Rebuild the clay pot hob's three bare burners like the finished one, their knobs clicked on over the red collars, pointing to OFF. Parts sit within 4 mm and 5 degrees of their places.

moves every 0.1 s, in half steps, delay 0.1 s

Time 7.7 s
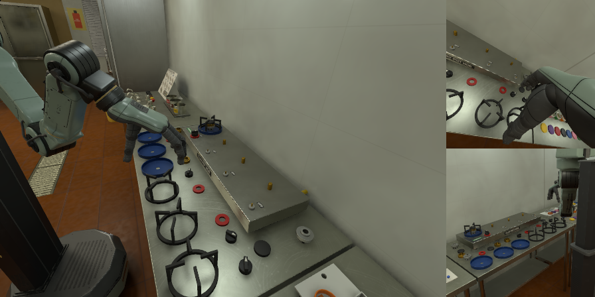C529 R456572366500600500598500518115t519487648i527625649m505626650r484626645e372572388

hold
R494506509500498500500t500503501i500496501m500496500r500496500
R486514526500494498500t500507501i500493501m500493500r500493500
R476524544501490496500t500510501i500491500m500490500r500490500
R469534559501488494500t500510500i500491500m500490500r500490500
R462542569501484494500t500510500i500491500m500490500r500490500
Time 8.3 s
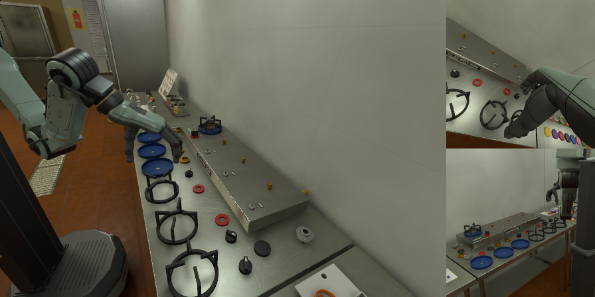C529 R451577375503600500597497524097t520498649i527614650m505615650r484615645e367579393

R461546575504482493500t500510500i500490500m500490500r500490500
R459548577504480493500t500511500i500490500m500489500r500490500
R459552577503480495500t500511500i500490500m500489500r500490500
R459552577503480495500t500510500i500490500m500489500r500489500
R459554575505480495500t500509500i500489500m500490500r500489500
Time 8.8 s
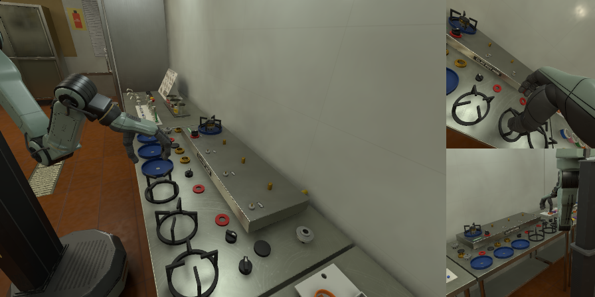C529 R439592398510599504589489543060t520516649i527596650m505596650r484596645e351593405

R459556575505478495500t500509500i500489500m500490500r500489500
R461558573505478495500t500509500i500489500m500489500r500490500
R462558571505478495500t500509500i500489500m500489500r500490500
R462560571505478495500t500510500m500489500r500490500
R462562569505478495500t500511500i500494500m500495500r500495500
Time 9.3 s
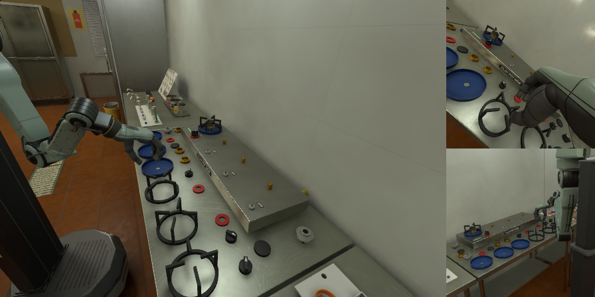C529 R429606417514599510579483559032t520529649i527580650m505580650r484581646e334602416

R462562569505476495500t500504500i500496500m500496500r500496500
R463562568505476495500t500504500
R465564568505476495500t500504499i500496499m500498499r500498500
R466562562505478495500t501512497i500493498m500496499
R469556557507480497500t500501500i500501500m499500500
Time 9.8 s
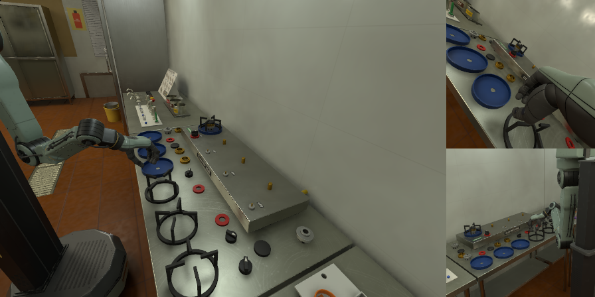C529 R418625438515597518562477575012t520542647i527572649m505574649r484577645e318606424

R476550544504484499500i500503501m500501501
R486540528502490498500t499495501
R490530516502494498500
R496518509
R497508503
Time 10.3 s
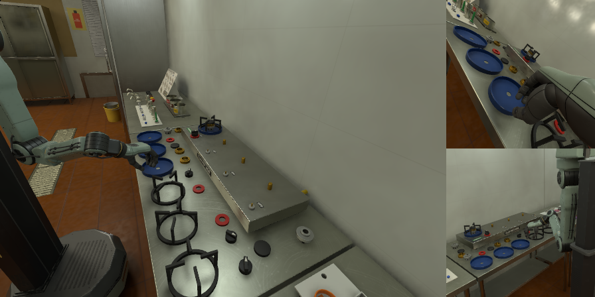C529 R415634444515597521556474579020t519537648i527576650m505576650r484577645e313606426

hold
hold
R500502500
R495508503500498500500
R489514506
R484524509
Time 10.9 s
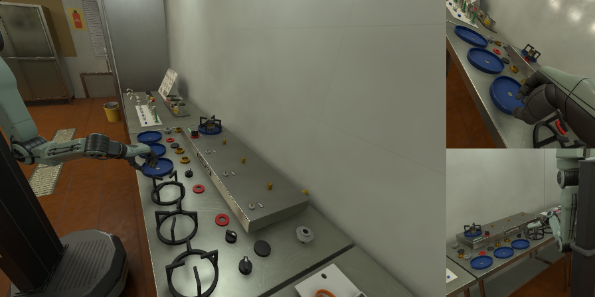C529 R414636445515597521555474579020t519537648i527576650m505576650r484577645e311606426

R483532511
R489532506
R496528501
R500522500
R500516500t500502500i500497500m500498500r500498500
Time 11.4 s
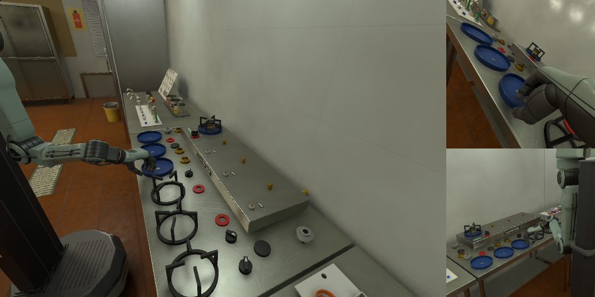C529 R411643446515597521555474579020t519537648i527576650m505576650r484577645e308607427

R500510500t500505500i500494500m500494500r500495500
R500506500i500494500r500495500
Rt500504500i500494499m500494499r500500499
R500504500t500503500i500494499m500494499r500502500
Rt500503500i500495500m500495500r500502500
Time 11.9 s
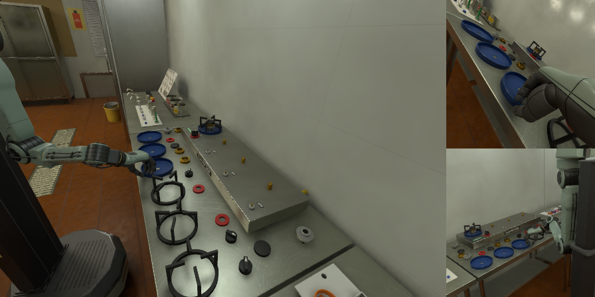C529 R411645446515597521555474579006t520543648i527568650m505568650r484574645e307607427

Rt500503500i500496500m500496500
Rt500501500i500496500m500501500
Rt502516494i500491496m500495497r500497499
Rt504534484i499481491m501490495r500495498
Rt507546473i498474485m501485492r501493498
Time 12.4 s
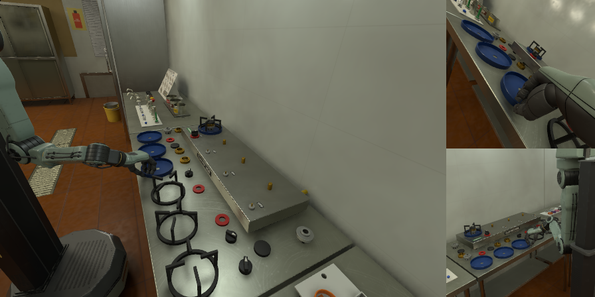C529 R411645446515597521555474579000t520547648i528564650m505565649r484574645e307607427

Rt506544475
Ri498473486
R500496500i498472485m501485492
R504480501502502500500t506543475
R510458500r500496499
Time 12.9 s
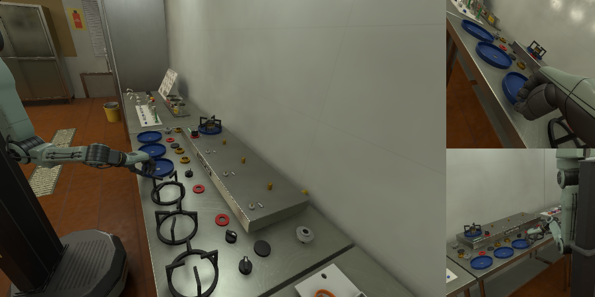C529 R412644446515597521556474579000t520548647i526565650m502563649r484570644e308607427

R528442502502506498500
R551434503502514498500i499470484
R566430506502518498500
R578432507503520497500
R587440507503522495500
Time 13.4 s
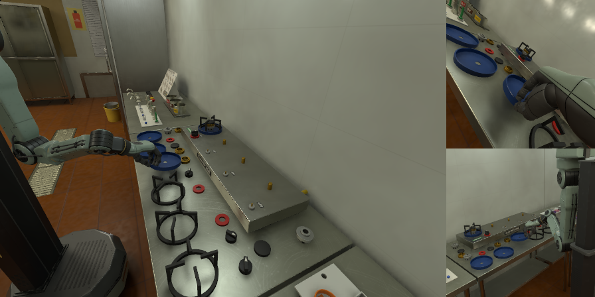C529 R426627447518596520565473571000t520548647i527565650m502563649r484569644e319606425

R590448508503522495500
R592454508503524495500
R594458508503524495500
R598468509503524495500
R600480510504526493500
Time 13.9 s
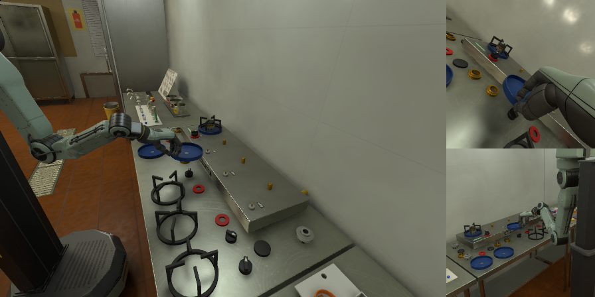C529 R453615449525595518578469554000t520548647i527565650m502563649r484569644e338601425

R603490508504526493500t505542475i498469483m505485492
R603496508502526492500
R603500508502526492500
R605502509502526492500t504542476m496488493
R604500511502526492500
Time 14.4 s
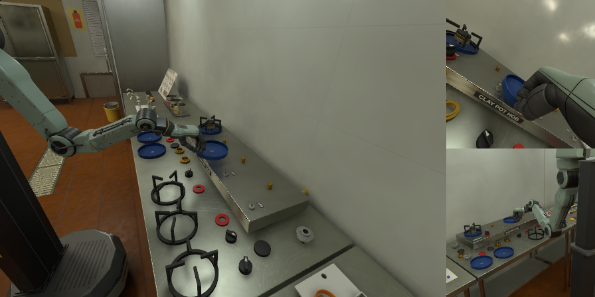C529 R482614452533594513588465533000t521549647i528565650m510564650r484570645e356594428

R602500510501526494500
R594500508499524494500m499485492r500496499
R582502508500522492500
R560510505499516494500
R540514503499512496500
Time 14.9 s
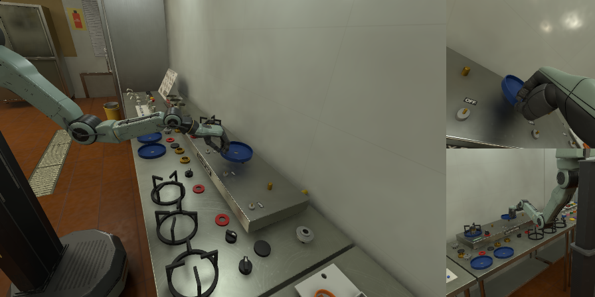C529 R507615454538592507591462514000t520549647i527565650m504564650r484570645e373582433

R522514501
R508512500
R502508498t505541477m502484491r500496499
R500504498498502498500
hold
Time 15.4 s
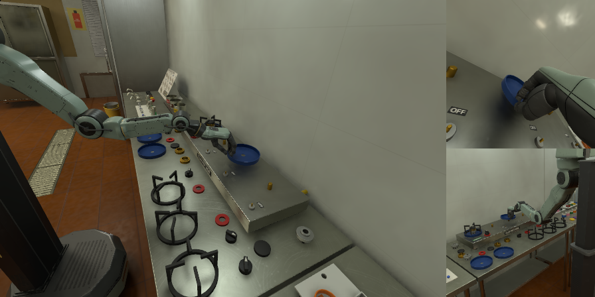C529 R510617454539592505591461511000t520549647i527565650m502564650r484569645e375579434

R498500500500500498500
hold
hold
Rt504541477m505484490r501496499
hold
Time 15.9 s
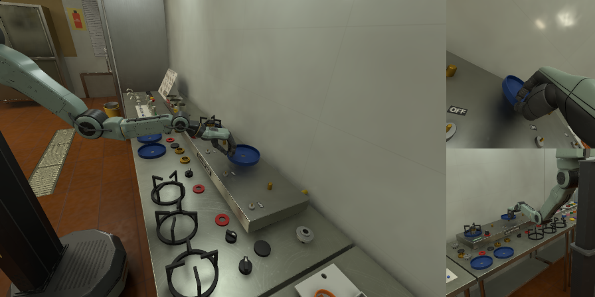C529 R510617454539592505591460511000t520549647i527565650m502563650r484569645e375580434

R500498500498500498500
R500500500495500497500
R500504502493500496500
R500504502493500496500
R498506502
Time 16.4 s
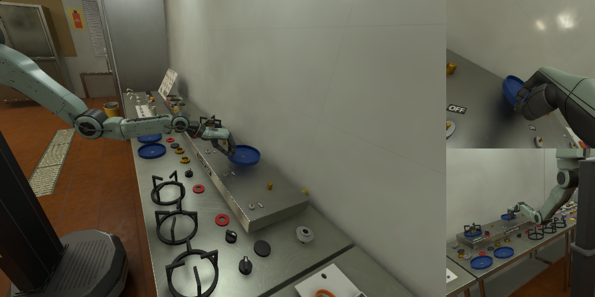C529 R510618454541591501590459513000t520548647i527565650m502563649r484568645e375580435

R498510502
R500518500t503541477i498468482m505483489
R500520500
R500520500
R498518500
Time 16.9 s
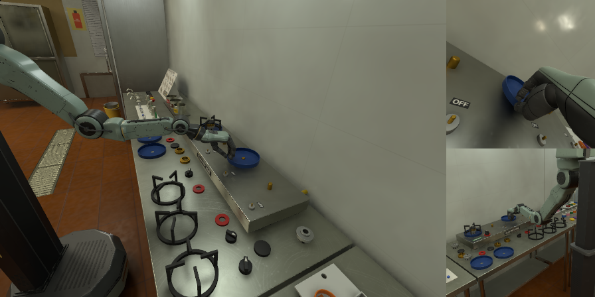C529 R510623454541591501590459513000t520548647i527565650m502563649r484568645e375580435

R498514500
R500510500
R500506500
R500502500t502541477
hold
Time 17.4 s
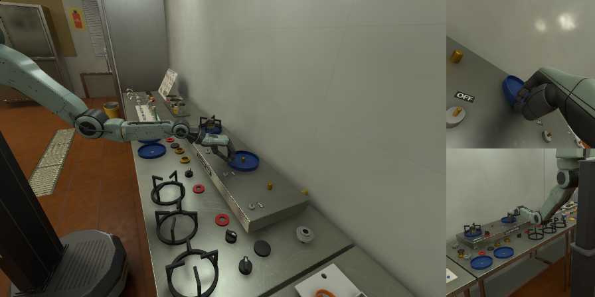C529 R510626454541591501590459513000t520548647i527565650m502563649r484568645e375580435

hold
R498498500
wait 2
R500500500t500522491i499483493m503490495r500498499
R500502500t501500500i500499500m500499500r500499500
Rt500499500i500501500m500501500r500501500
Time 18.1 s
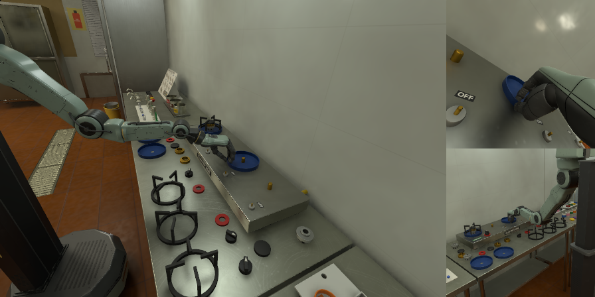C529 R510627454541591501590459514000t520547647i527566650m503564650r484568645e375580435

hold
Rt500500499i500500499m500501499r500501500
Ri500500499r500502500
Rt500495500i500504499m499505499r500505500
Rt499491501i500507499m500510499r500507500
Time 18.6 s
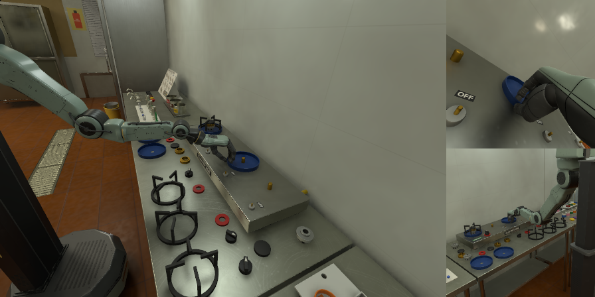C529 R510626454542591501590459513005t520545647i527570649m502568649r483573645e375580435

Rt499490502i500506500m501508500r500504500
R498498502t499489502i500503501m502504501r500502500
R493484503t499488502i500502501m502502501r500502500
R484468507500502502500t499489502r500501500
R459468518500506502500t500497501m501501500r500499500
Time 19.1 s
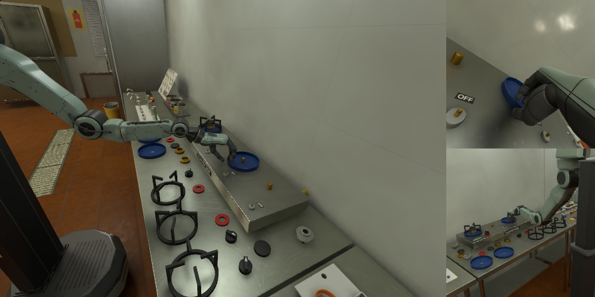C529 R509622455541591500590459513025t519531649i527576650m504576650r483578645e373581436

R430480528500510502500t500504500
R410490536499512504500t501506500
R401494540501514504500
R399498541501514504500
R399500541501514504500
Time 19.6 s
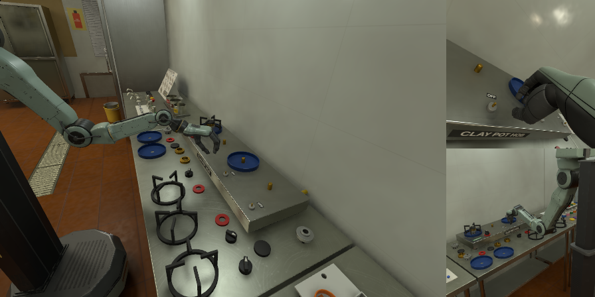C529 R485619464539592496592461502021t520536649i527576650m505576650r483576645e353594440

R397502541501512506500
R397504541501512506500
R397504541501512504500
R399506541501510504500
R399508541501510506500
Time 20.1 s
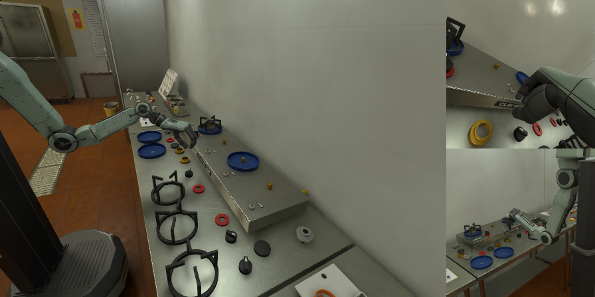C529 R453620476535594493593465490021t520536649i527576650m505576650r483576645e333602441

R397510541501510506500
R397512541501508506500
R399514541503506505500
R399514541503506505500
R397516539501506506500
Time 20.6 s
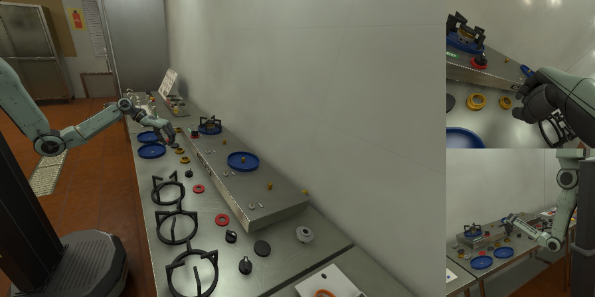C529 R428623486532595493593468483021t520536649i527576650m505576650r483576645e319605438

R399518541501504506500
R399520541503502507500
R399520541
R399520539501500504500
R406522537501500506500
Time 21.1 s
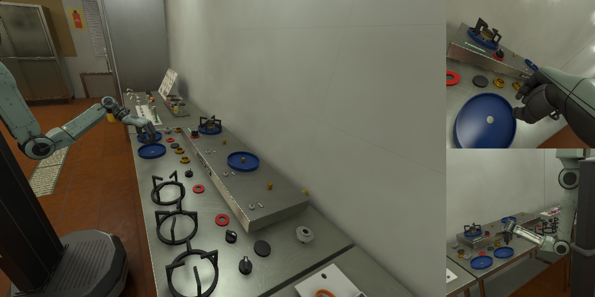C529 R400627497529596493594471481021t520536649i527576650m505576650r483576645e310606433

R417522533503498507500
R437522525
R457522519
R475520511
R489514506
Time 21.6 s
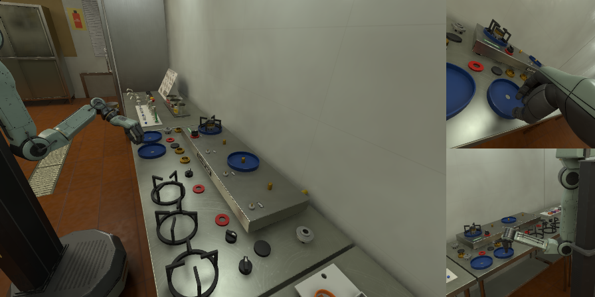C529 R384633503526596495594473481021t520536649i527576650m505576650r483576645e308607431

R495508503
hold
R498500500
hold
R500500500
